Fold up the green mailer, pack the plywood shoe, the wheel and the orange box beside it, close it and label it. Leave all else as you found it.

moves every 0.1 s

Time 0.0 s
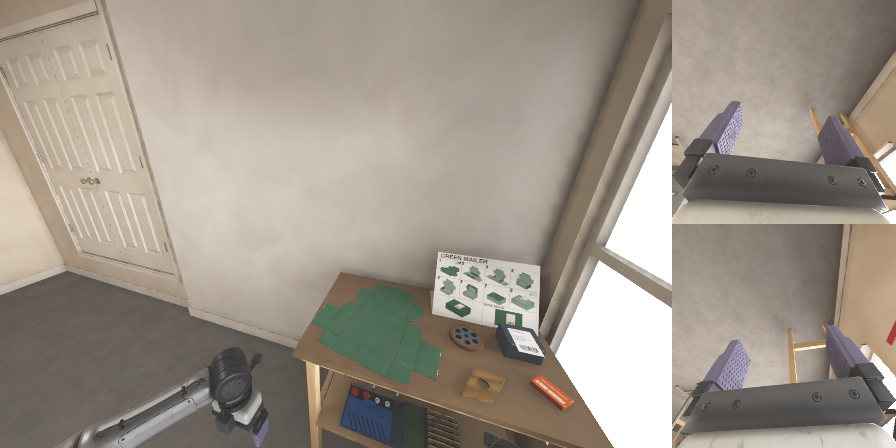C520 R561664293500600500595500467094e594648225 L443660332500600500595500467094e378621283 E519520

hold
B502500501
B508500502
B517500504
B526500506
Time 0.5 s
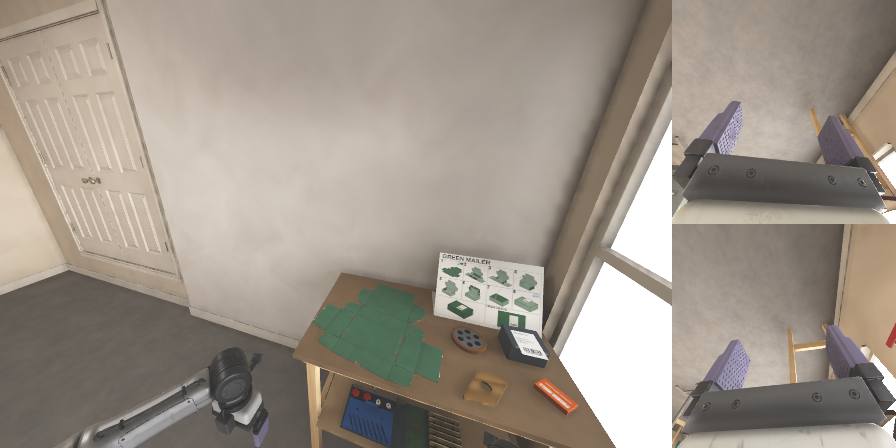C520 R561664293500600500595500467094e593647223 L443660332500600500594500467094e377621282 E519520

B534500508
B542499509
B549499511
B556499513
B561498515
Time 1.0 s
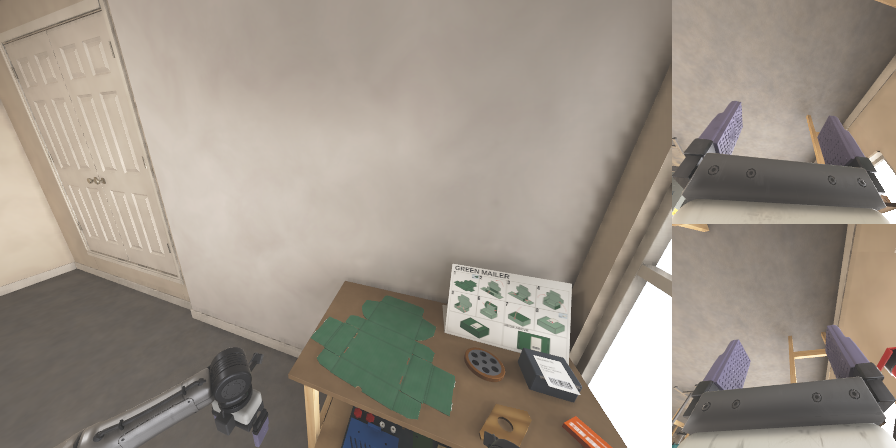C520 R561664293500600500595500467094e593648221 L443660332500600500595500467094e377621281 E519520

B566497515
B569496516
B572495517
B573495518
B574494517
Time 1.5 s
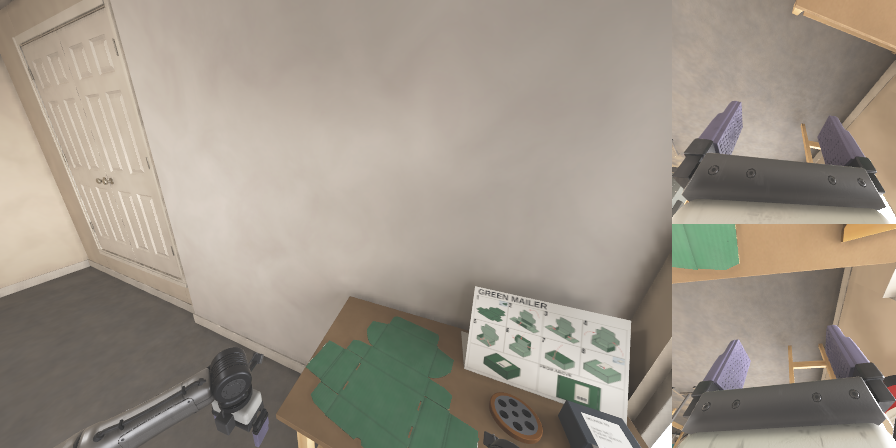C520 R561664293500600500595500467094e594648225 L443660332500600500595500467094e378621283 E519520

B574492517
B573491517
B569491517
B565491516
B561491514
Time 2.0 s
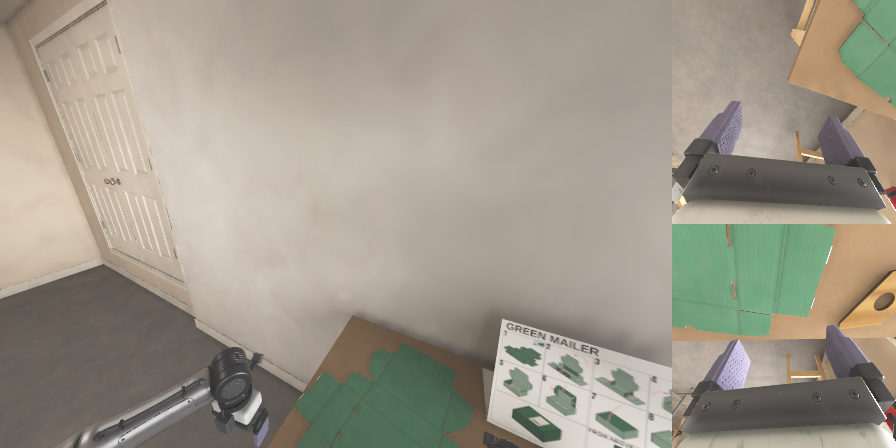C520 R561664294500600500595500467094e594648225 L443660332500600500595500467094e378621283 E519520

B556491513
B550491512
B542492510
B535493508
B527495506
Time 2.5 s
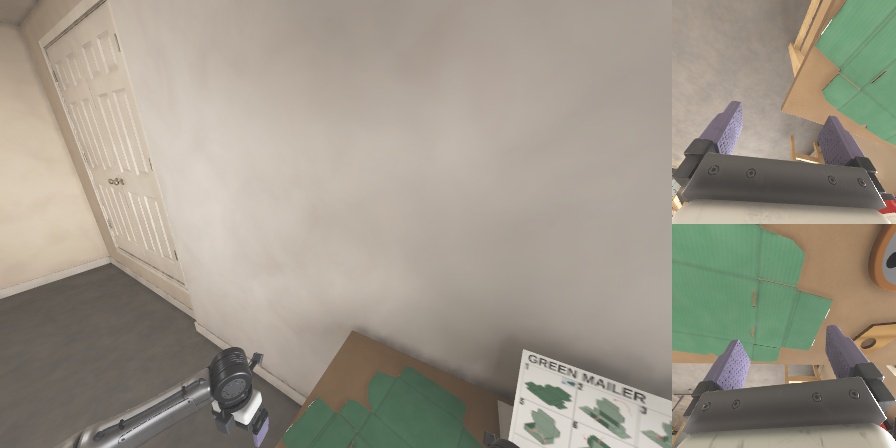C520 R561664294500600500595500467094e593648223 L443660332500600500595500467094e377621282 E519520

B518497505
hold
hold
hold
hold
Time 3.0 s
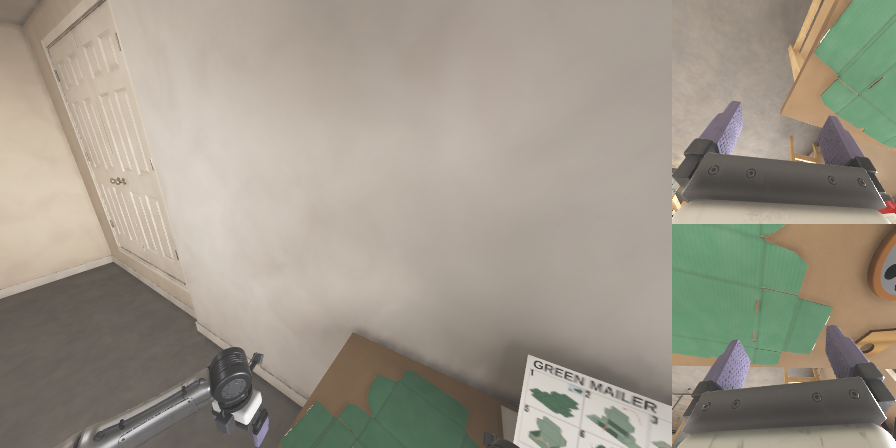C520 R561664293500600500595500467094e594648225 L443660332500600500595500467094e378621283 E519520

hold
hold
hold
hold
hold
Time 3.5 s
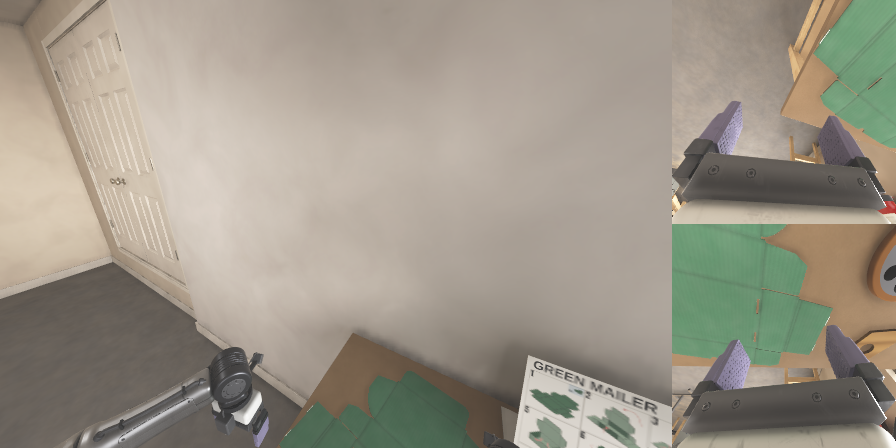C520 R561664293500600500595500467094e594648225 L443660332500600500595500467094e378621283 E519520

hold
R500505500e500505500 L500505500e500505500
R500513500e500513500 L500513500e500513500
R500520499e500520500 L500520499e500520500
R500520499e500521500 L500520499e500521500
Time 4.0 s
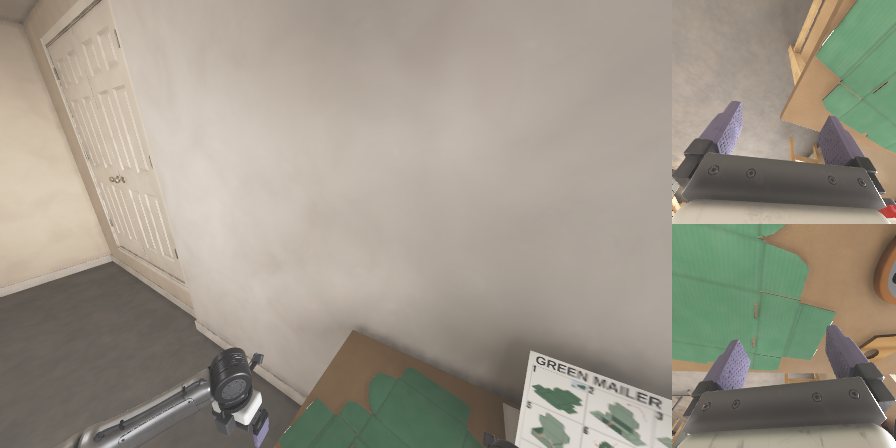C520 R561665293500600500595500467094e594647225 L443661332500600500595500467094e378620283 E519520

R500515500e500516501 L500515500e500515500
hold
hold
hold
hold
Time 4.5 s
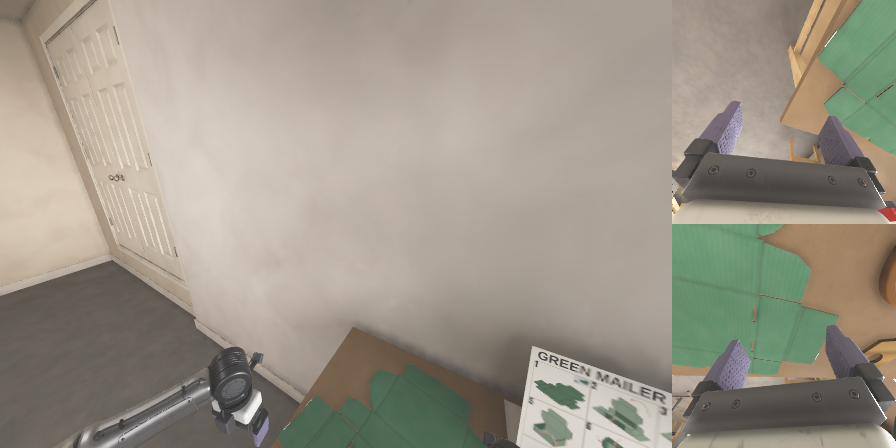C520 R561664294500600500595500467094e594648225 L443660332500600500595500467094e378621283 E519520

hold
E499504
E496523
E491554
E485589
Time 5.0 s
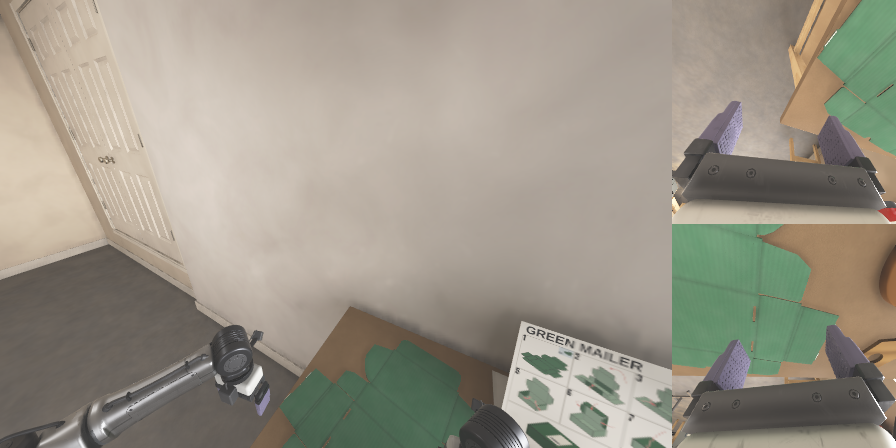C524 R560662294500600500595500469094e594646226 L441659332500600500595500468094e377619282 E518524

E480615
E478625
E479616
E484591
hold
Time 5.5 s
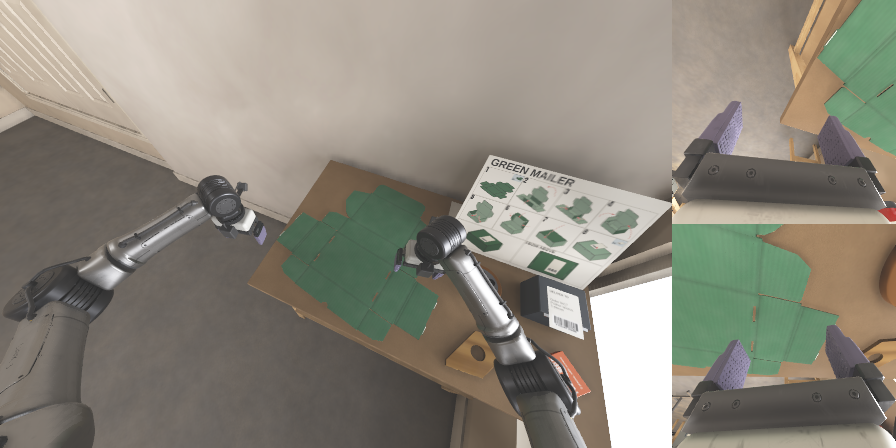C559 R553649307500600500598500478094e593633242 L431645332500600500598500478094e372606276 E512560

hold
hold
hold
hold
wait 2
R484504502500505500476e495498506 L520505516500506500460
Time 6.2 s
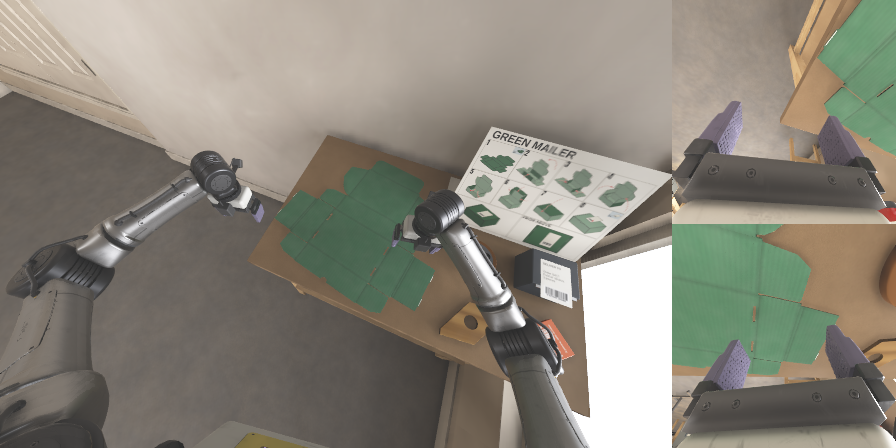C562 R552648308500600500598500479094e593632244 L430644332500600500598500479094e371605275 E512563

R468509504500511500500e490495513 L540509532500511500460
R460511506500514500500e487493517 L554511542500514500460
R462510506500514500500e487492518 L553510542501514500500
R460511504500513501500e485492518 L553511540501515500500
R461512503500513500500e485492518 L552512540501515500460
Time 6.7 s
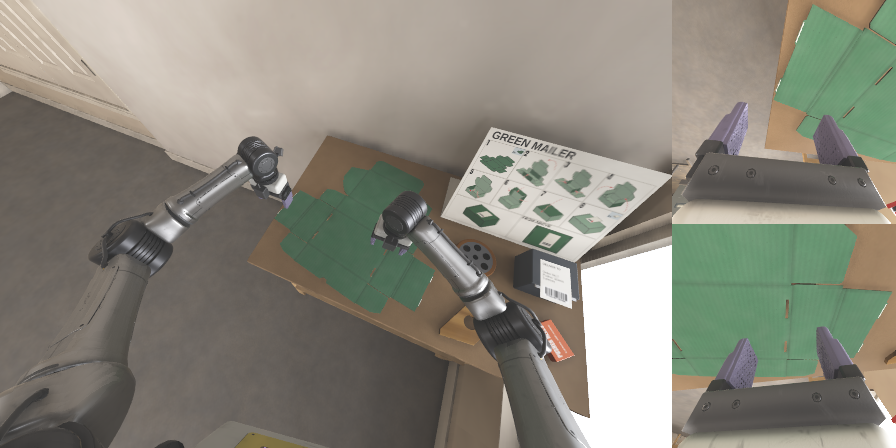C562 R534654311500600500591500459070e587628252 L453650350500600499591500458077e397609292 E512563

R465515504500512500500e485494515 L552511541501514500460
R472519504500510500500e483501508 L552512541501514500460
R479521503500508501500 L548517537501513500460
R483523501500506501500 L541525531501511500460
R489523500 L526531519501507500460
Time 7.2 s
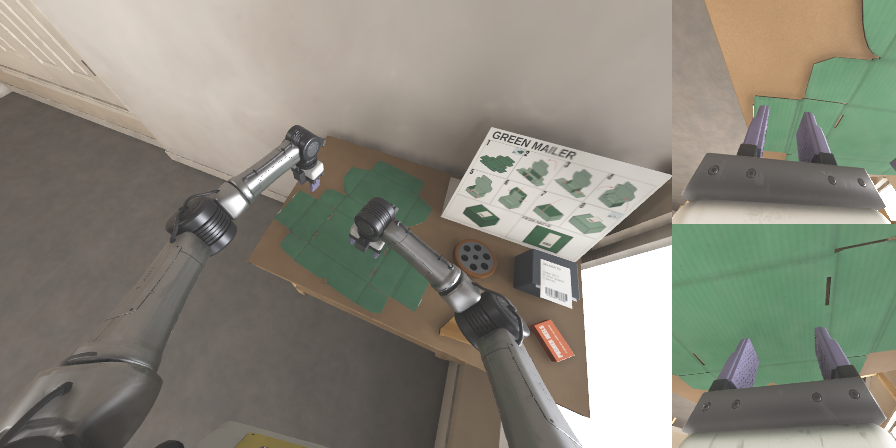C562 R520663312500600499583500444070e578629256 L478658369500600499579500439032e432605302 E512563

R494521500501501500500 L513532509501504500500
R498514500 L503523503
hold
hold
hold
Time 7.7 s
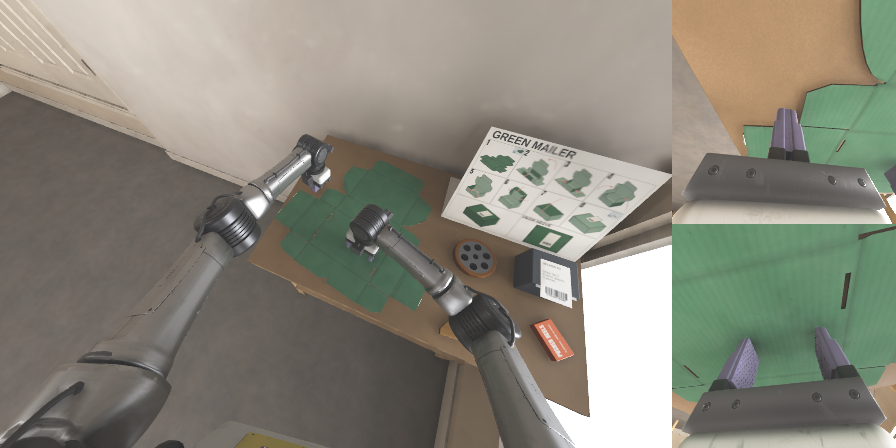C562 R519669313500600500582500443070e576631255 L481667372500600500577500436000e442605302 E512563

hold
hold
R500505500 L503511500
R501510501 L506520500
R501513501 L510517497
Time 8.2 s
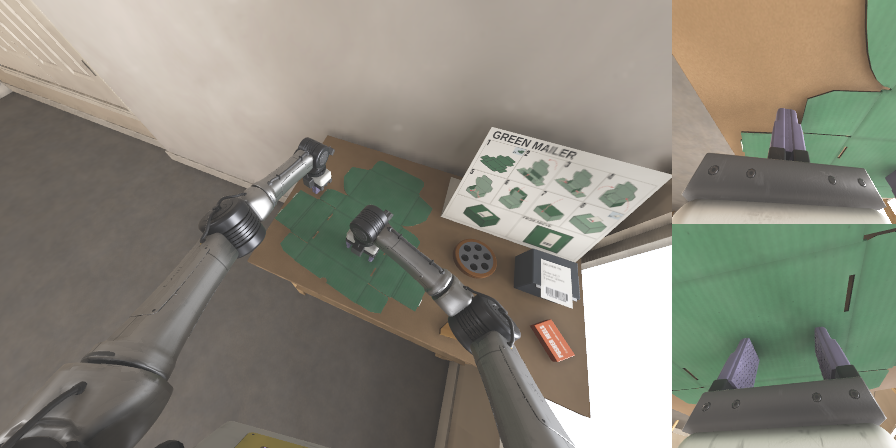C562 R519670313500600500582500443070e576632255 L482670372500600500577500436000e446606301 E512563

R502512501 L511506494
R501510501 L509501494
R501510500500501500500 L505501496500500499500
L505498497505501495500
L505493496510501490500
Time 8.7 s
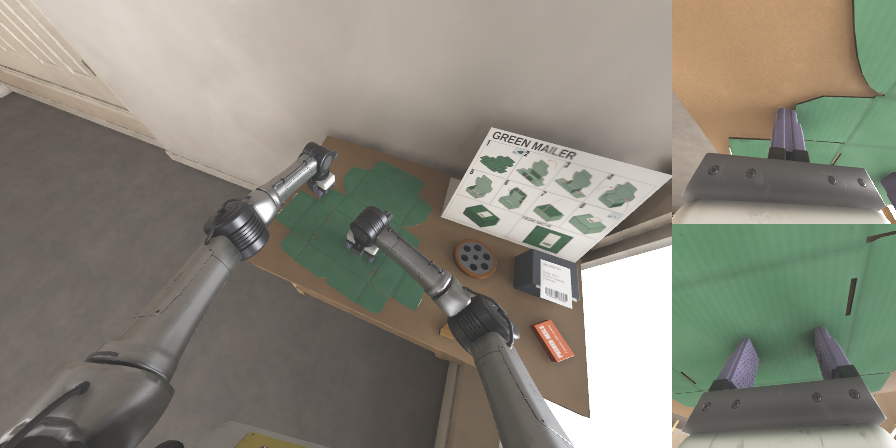C562 R519672313500600500582500443070e576632254 L485672371502600503577501436000e444608300 E512563

R500510500500500500500 L504488495513501488500
L506484494513501488500
R501510499 L510480491512501489500
L514478489509501491500e473505494
L519478485505501494500e486500499
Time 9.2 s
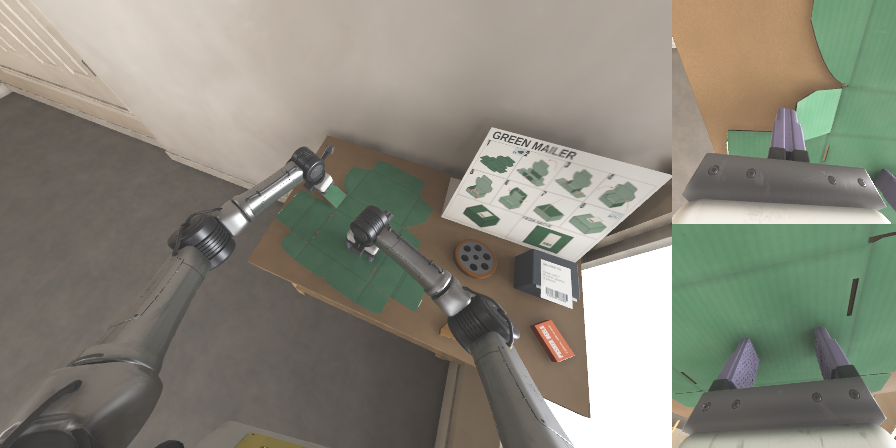C562 R519672313500600500582500442070e576632254 L488663369520595525577501436000e424615297 E512563

L523481482
L527486479
L530493477
L531501476497499498500
L528506477496497495500
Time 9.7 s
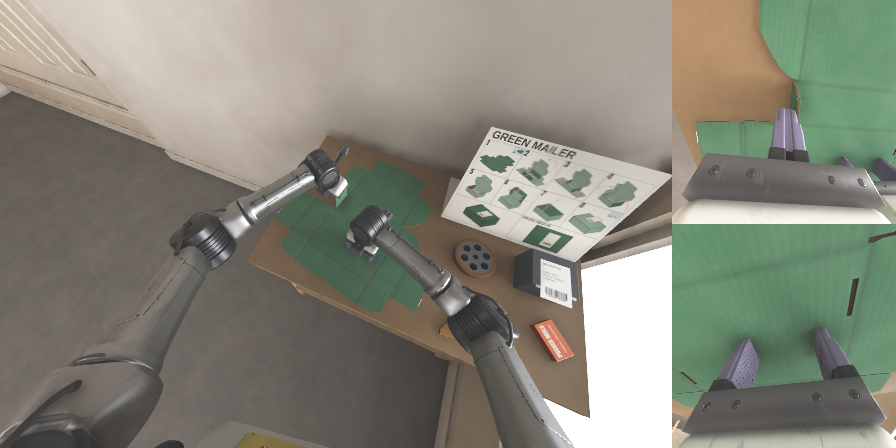C562 R519672313500600500582500442070e575632255 L501657359523594526577499437000e426615297 E512563

L525515479494495492500
L521522483493494491500
L516527487494496493500
L510527492496498495500
L505519496
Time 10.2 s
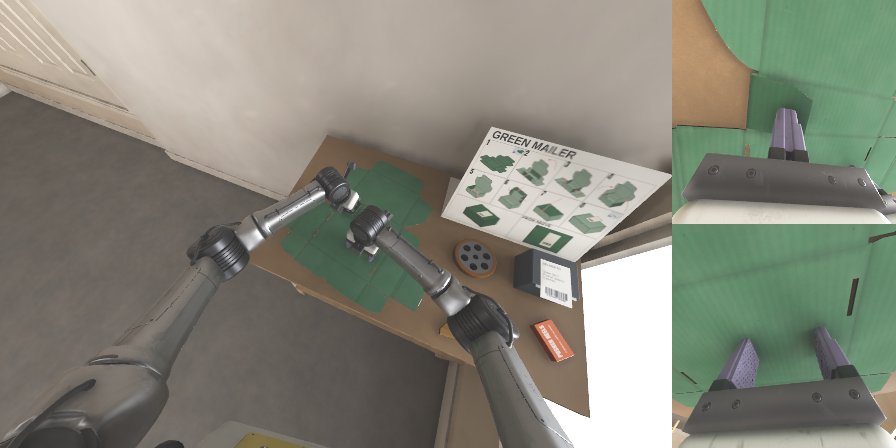C562 R519672313500600500582500442070e575632255 L511668352532593519581483443000e432623292 E512563

L500506499499500500500
L495489503496501508500
L486473509493502515500
L470467522492502519500
L454476527493502520500
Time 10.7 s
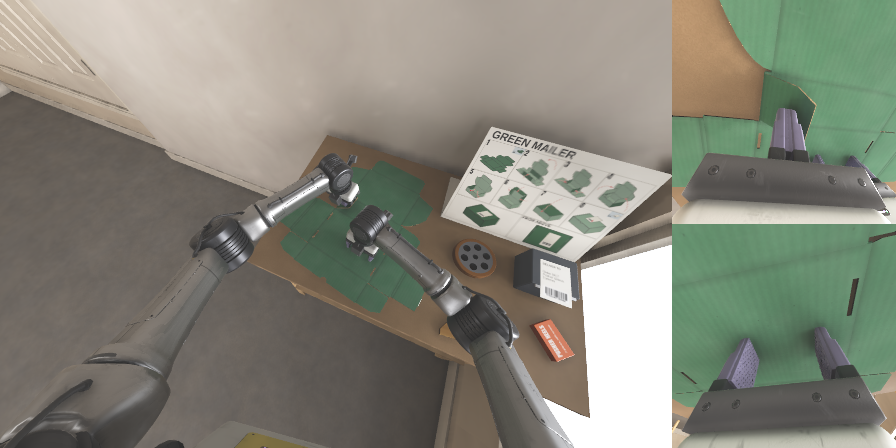C562 R519672313500600500582500442070e575632255 L505660356517598511582492443000e435615297 E512563

L445491506495502514500e475485508
L443504478497502507500e446505494
L441513460497503503500
L443513457497503502500
L444512458497503502500
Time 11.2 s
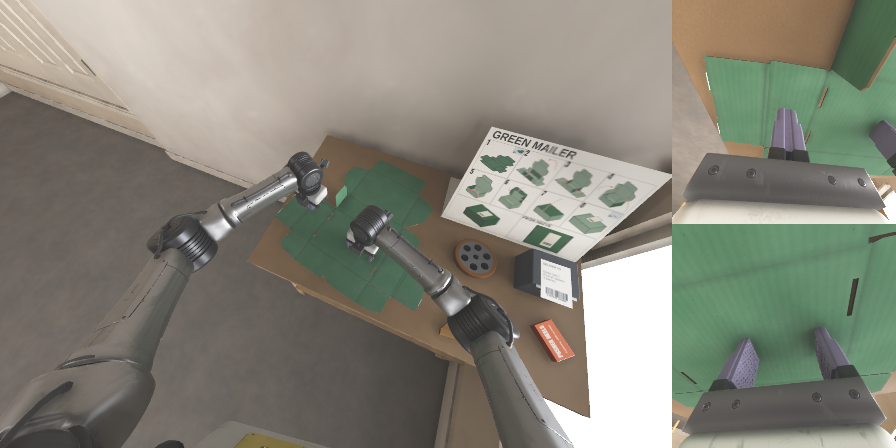C562 R519672313500600500582500442070e575632255 L480660349503600504580500440000e412615294 E512563

L444513458498503502500
L443513458498503502500
L447514460497503502500
L467518473
L490522486
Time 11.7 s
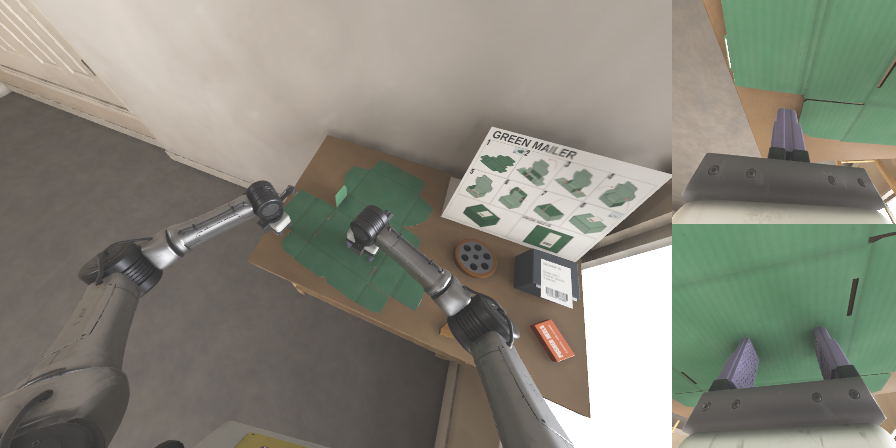C562 R519672313500600500582500443070e576632255 L451668329500600500577500436000e386616280 E512563

L507516493
L510507493
L508501494
L505500495501500499500
L504497496505501495500
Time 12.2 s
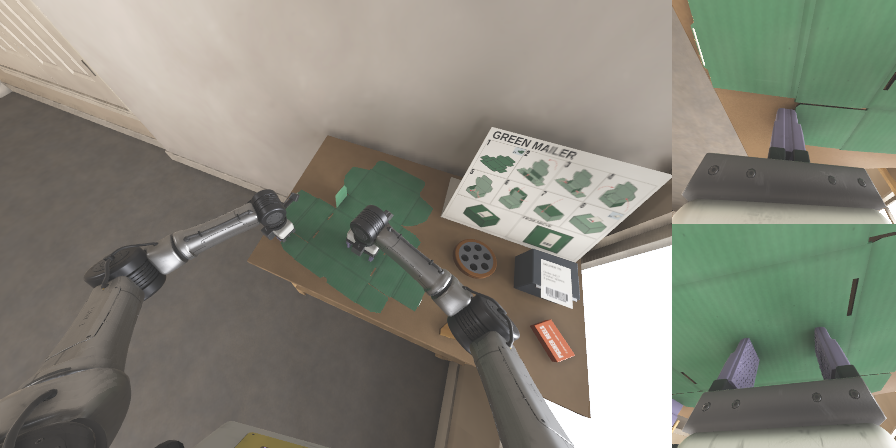C562 R519672313500600500582500442070e576632254 L454672326499600501577501436000e387619279 E512563

L504493496510501490500
L506489495513501488500
L507484494513501487500e479494486
L511480492512501488500
L515478490510501490500
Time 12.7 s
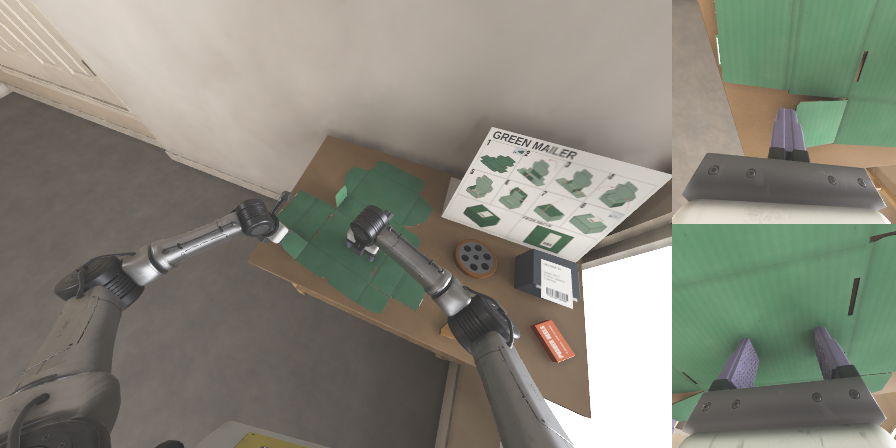C562 R519672313500600500582500443071e576632254 L455665325517596522577501436000e378617273 E512563

L520479486
L524481483
L528486480500501499500
L531493478
L531501476498499497500
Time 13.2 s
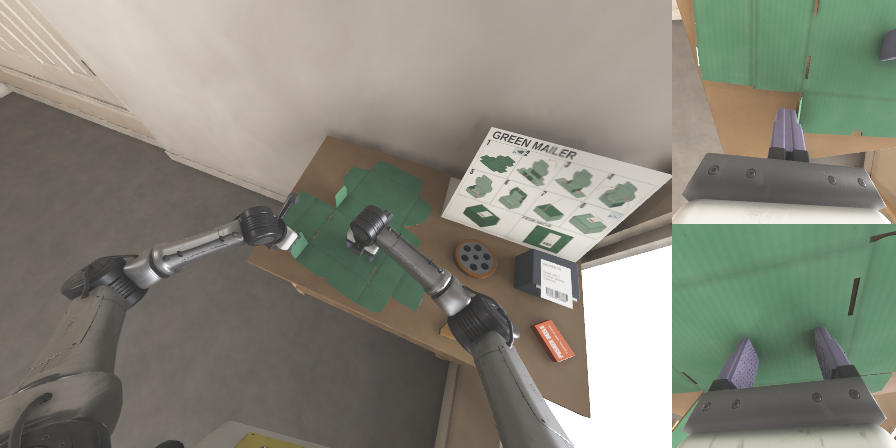C562 R519672313500600500582500443071e575632255 L467657317522594527577500436000e381619274 E512563

L528506477496496495500
L524515479494494493500
L522522482493494491500
L516527487494496492500
L510527491496498495500
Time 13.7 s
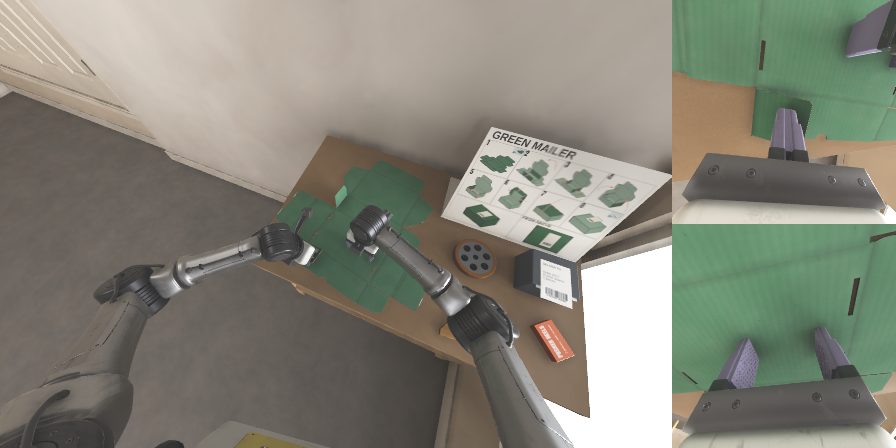C562 R519672313500600500582500443071e575632255 L479665308531593520581485443000e388628271 E512563

L505519495
R501507497500500500460 L501506498499501500500
R504495492500500500460 L495489503496502507500
R508482485500500500460 L486473509492502515500
R513480475500499500460e523499488 L471467522492501520500
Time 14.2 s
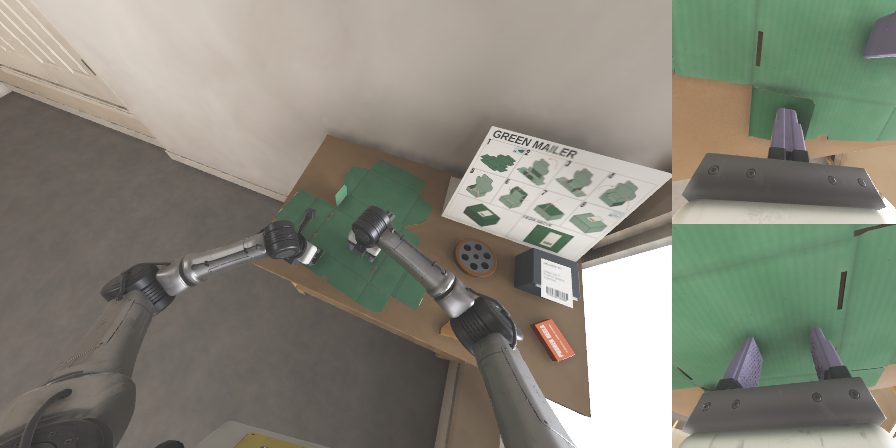C562 R520670311500600500582500443061e578632254 L479665308527595515581486443000e390627275 E512563

R516490466500498500460e528503480 L461475534493501520500
R517500458500498500460 L479491541494501515500
R517502456500498500462 L509504542495501508540
R519501457499497500500 L533511541495500504540
R519501459 L539512537496500503540
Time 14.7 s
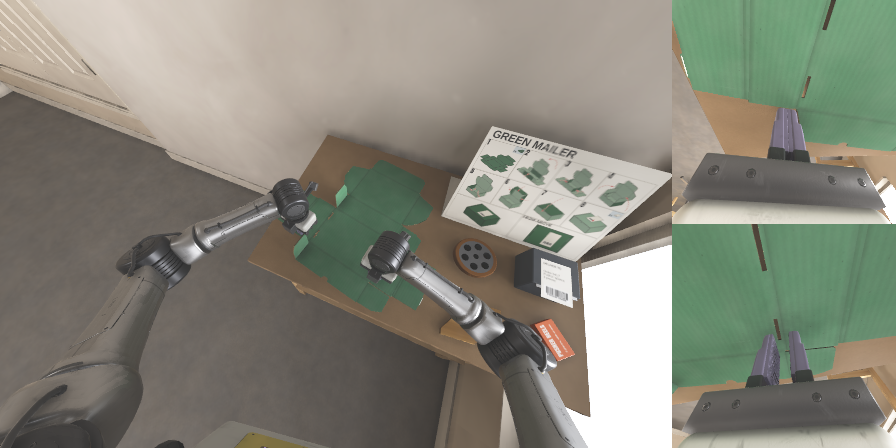C562 R529666291500600500584500446011e592635241 L474660328502600502582499442003e402620287 E512563

R517502459500498500500 L543514518498500502540
R516502458500498500500 L547517496499500501540e544506508
R517502457499497500500 L551519481500500501540e541509503
R516501460 L549516479501500500540
R510501476 L531510486
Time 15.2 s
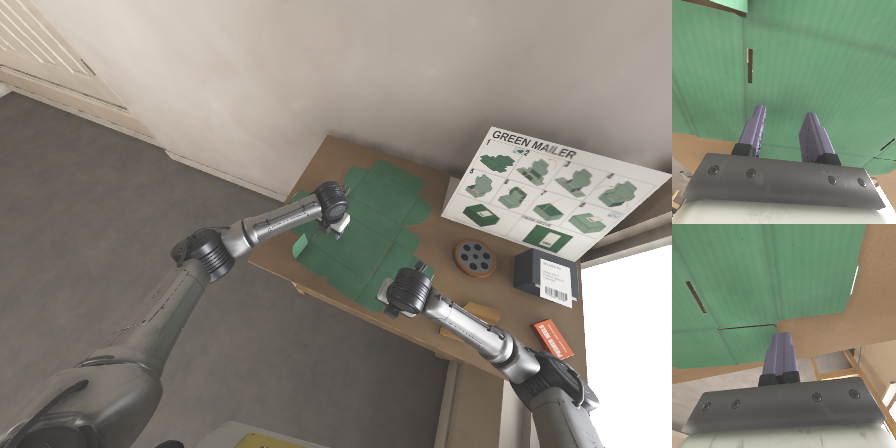C562 R537667269500600500586500449000e604635225 L498668327500600500582500443048e424623291 E512563

R503500491500499500500
L499500501
R498500502500500500500
R500502501 L501500500
R500512501 L501505500
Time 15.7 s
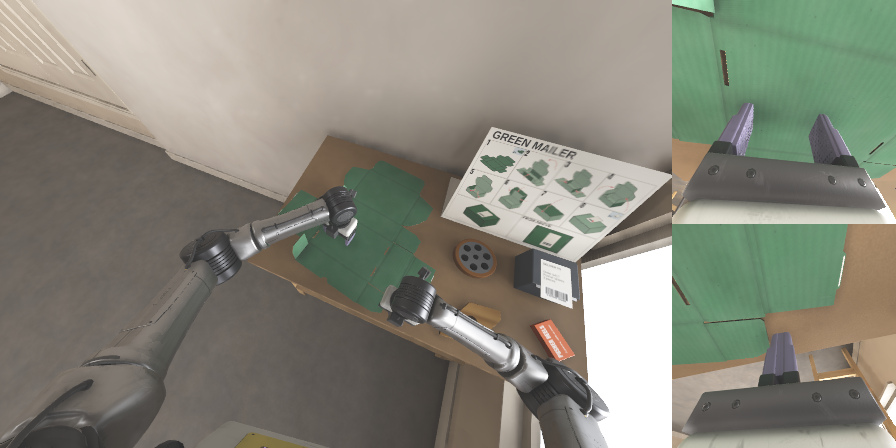C562 R538667267500600500587500450000e605635223 L501669326500600500582500443070e427624291 E512563

R496520503500501500500 L500510501
R492516506 L500513501
R490507507 L501512501
R493501506e494500509
R495500504501500500500 L500510500
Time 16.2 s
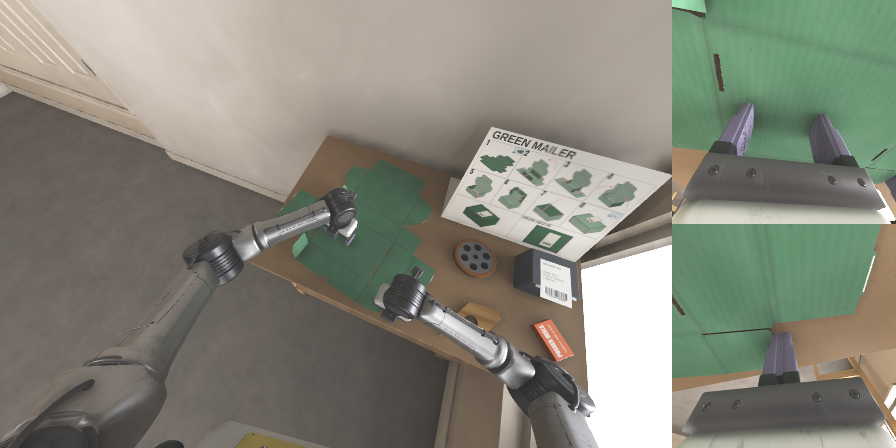C562 R535673269501600499586499449000e602637225 L501672327500600500582500442070e428625290 E512563

R495497504507500497500
R495492504513500494500
R494487505516499492500 L499510498500500500500
R494483505517499492500 L499510498
R491479507515499493500
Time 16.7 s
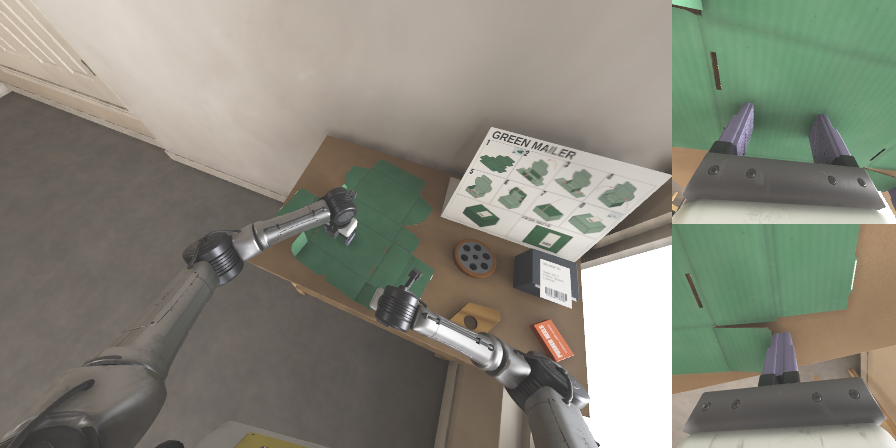C562 R534668270512598518586499449000e601637227 L501672327500600500582500442069e428624290 E512563

R487476510512500494500
R482477513507499497500
R477480516
R473485518501499500500e474499527
R470491520501500501500e474495531
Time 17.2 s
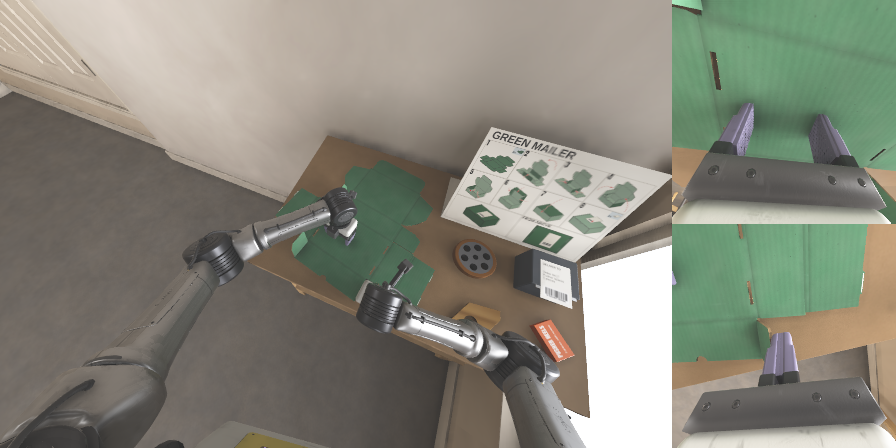C562 R525658277518594529586499449000e591638237 L501672327500600500582500442069e428625290 E512563

R470498519502502503500e480490530
R471506517503503505500e482493522
R474514515505505508500e485502507
R477522513506506509500e488510496
R484527509505504508500
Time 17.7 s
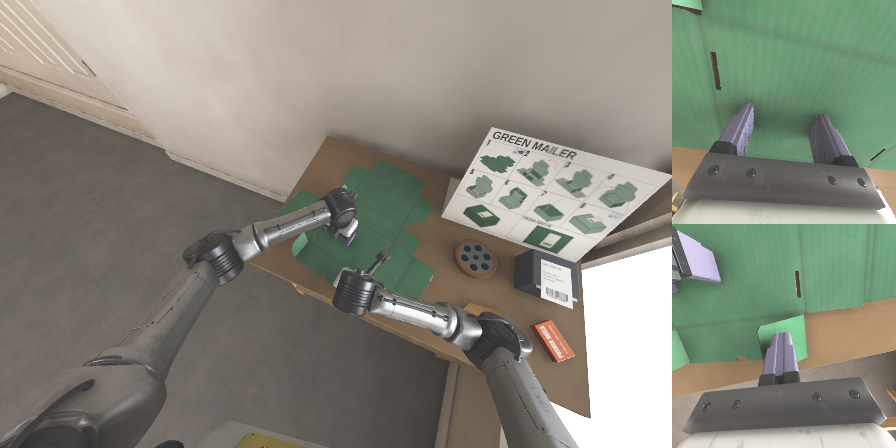C562 R511662286511593534582511443000e582637245 L501672327500600500582500442069e428625290 E512563

R489528506503501506500
R495519502
R500507499499500501500
R506488495492499501500
R515473489484498502500
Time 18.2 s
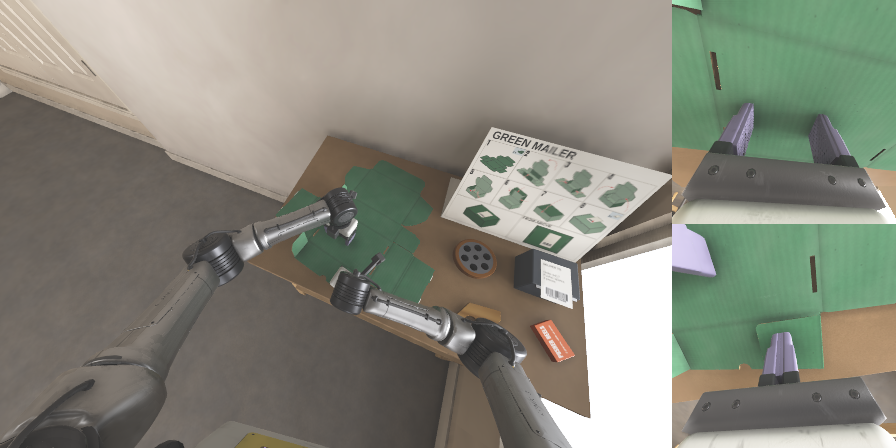C562 R509667288506594533580515442000e581639243 L501672327500600500582500442069e428625290 E512563

R531468479479498501500e527479509
R546477474479499499500e547463511
R556491494485498499500e557453508
R558504520492498500500e550460499
R559511536495498501500
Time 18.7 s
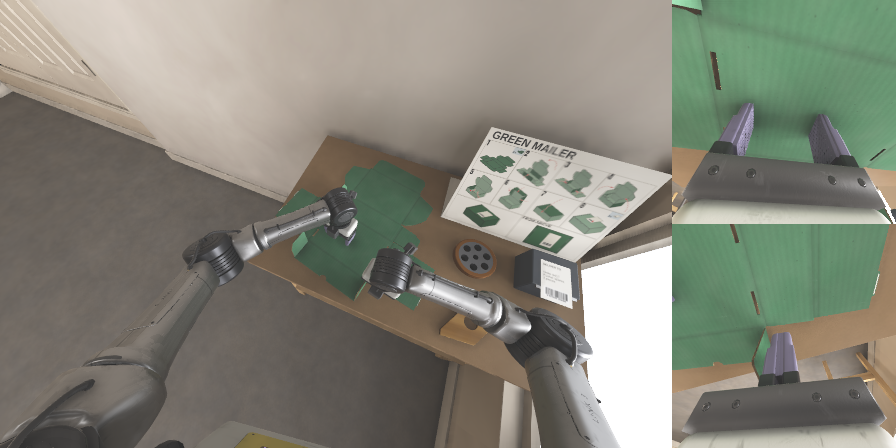C562 R528659283504600507582500443000e602623246 L501672327500600500582500442069e428625290 E512563

R558512539497497502500
R558512539497497502500
R558512539498497502500
R557511540498497501500
R553512537498497501500
